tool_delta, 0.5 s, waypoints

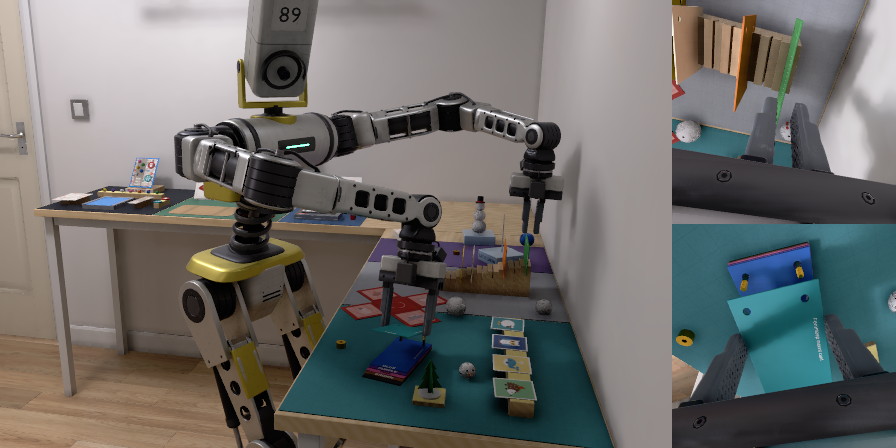R 127 451 1066, -13 96 -24, 89 0 -45, 69. L 444 350 1389, -5 100 1, 97 5 -22, 14. Base. Camera 512, 0 24 97, 100 0 0

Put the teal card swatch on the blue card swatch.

R507500500500500501492 L500500501500500500500 B500500500
